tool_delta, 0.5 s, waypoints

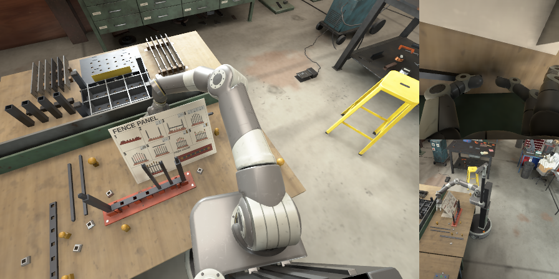R -287 869 618, -23 96 -14, -80 -27 -54, 23, tips 0 -24 158, 30 122 159, 0 23 160, -30 124 157. Base. Head -10 58. Camera 888, 0 85 53, 100 0 0

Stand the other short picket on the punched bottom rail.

R504442484500498499501t500500500i500503497m500501500r500500500 B500500500
